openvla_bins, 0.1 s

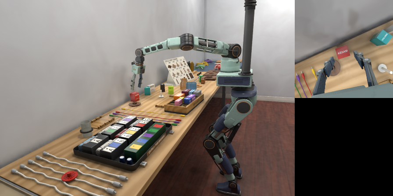R -91 -95 1610, -15 88 44, 61 -27 75, 76. Base. Camera 1235, -7 -96 -28

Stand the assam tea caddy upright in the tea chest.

125 128 130 128 125 128 141 128 128 128
